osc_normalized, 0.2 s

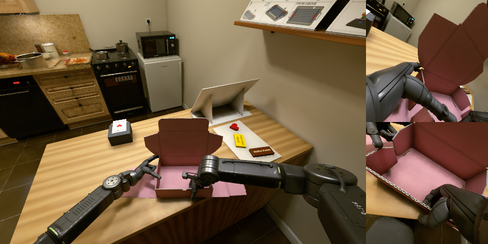R 417 -61 864, -46 26 -85, 87 -3 -48, 24, tips 13 22 104, 19 59 105, 5 59 105, -8 34 55, -18 33 50. L 531 67 909, 0 -98 -19, -100 -1 5, 81, tips 30 26 95, 22 -112 91, 3 -111 100, -8 -31 49, -18 -32 45. Base. Head -4 39. Camera 137 -5 1485, 77 -5 -63, -7 -100 0

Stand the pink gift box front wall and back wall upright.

[0.000, 0.000, 0.000, 0.000, 0.000, 0.000, 0.12, -0.004, -0.007, 0.001, 0.000, 0.000, 0.000, 0.000, 0.000, 0.000, 0.000, 0.000, 0.000, 0.000, 0.000, 0.000, -0.019, -0.001, -0.043, 0.000, 0.000, 0.000, -1.00, 0.000, 0.000, 0.000, 0.000, 0.000, 0.000, 0.000, 0.000, 0.000, 0.000, 0.000, 0.000, 0.000, 0.000, 0.000, 0.000, 0.000, 0.000, 0.000, 0.000]
